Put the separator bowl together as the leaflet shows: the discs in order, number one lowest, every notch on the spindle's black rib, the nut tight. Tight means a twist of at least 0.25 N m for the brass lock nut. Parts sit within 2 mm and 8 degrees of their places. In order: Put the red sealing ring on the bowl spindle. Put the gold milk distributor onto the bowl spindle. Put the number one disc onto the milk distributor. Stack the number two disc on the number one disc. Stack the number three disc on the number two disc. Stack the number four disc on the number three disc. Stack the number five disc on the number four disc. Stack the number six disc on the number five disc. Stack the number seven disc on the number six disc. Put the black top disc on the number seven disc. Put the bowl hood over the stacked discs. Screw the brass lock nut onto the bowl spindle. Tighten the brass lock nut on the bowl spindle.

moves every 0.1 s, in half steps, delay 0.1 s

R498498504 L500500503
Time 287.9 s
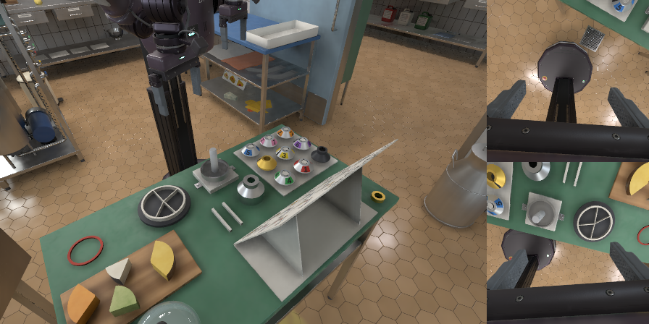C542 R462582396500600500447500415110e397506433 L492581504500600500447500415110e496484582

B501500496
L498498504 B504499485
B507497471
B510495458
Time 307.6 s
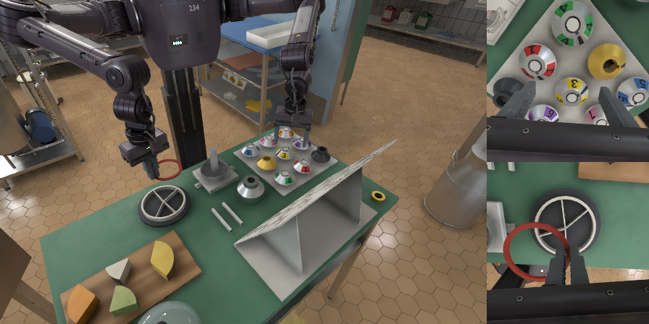C542 R440631383500600499431499427006e375539414 L541640429500600500402500522084e554543498

R593480582502492499500e575472496
R593488582500492500500e580484496
R587496577500494500500e579496498
R565510559502496499500
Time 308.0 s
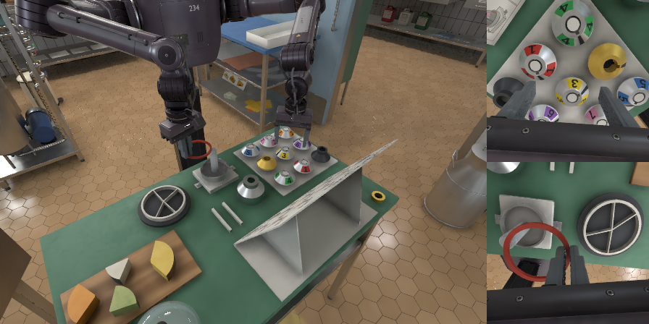C542 R461627401499600499436499423006e390534413 L541640429500600500402500522084e554543498

R539522538502496499500
R516518518
hold
hold
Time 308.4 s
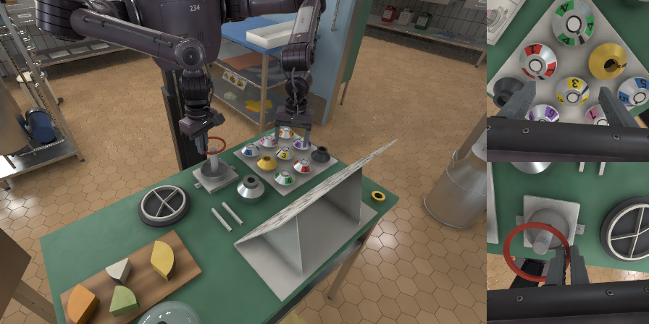C542 R469631408500600500437500422006e400536413 L541640429500600500402500522084e554543498

hold
hold
hold
R497500500
R496500498
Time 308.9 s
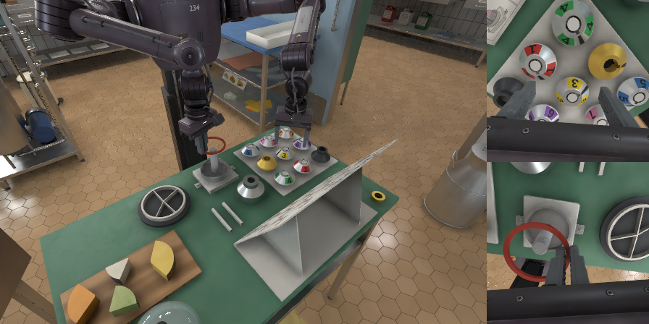C542 R469631408500600500437500422006e399536413 L541640429500600500402500522084e554543498

hold
hold
hold
R500522503494500492500
R502548503489500486500
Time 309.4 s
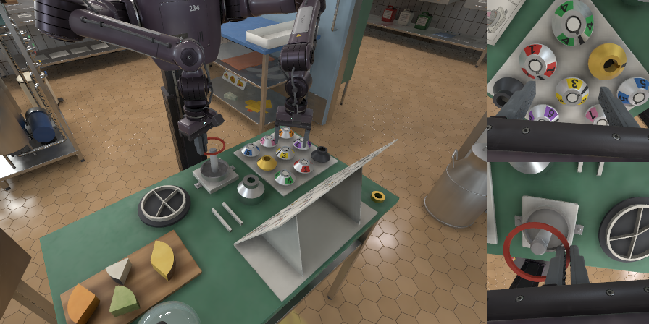C542 R469631407501600499437500422006e398537412 L541640429500600500402500522084e554543498

R502562503488500484500
R501566502490500487500e495534494
R500562500494500492500e506532495
R500554503e515532496
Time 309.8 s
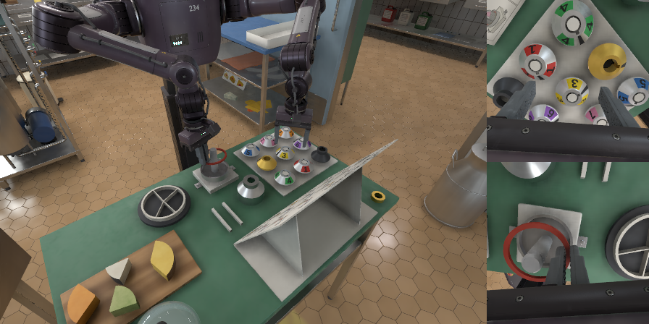C542 R469644408510599492437500422006e396543411 L541640429500600500402500522084e554544498

R500542503
R498528501
R497512502500500500500
R498502504
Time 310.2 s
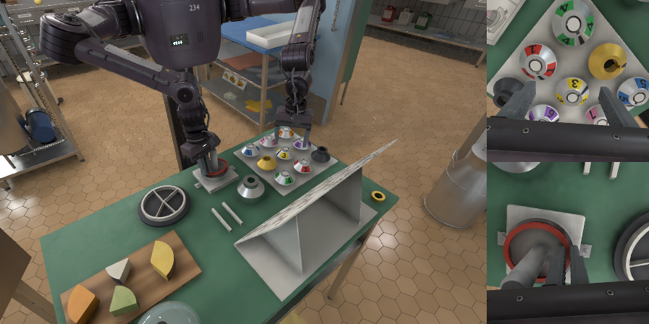C542 R470654407511599491437500422006e397548411 L541640429500600500402500522084e554543498

R496500505
R494500505501500502500
R495502504505500506500
R495504504509500511500
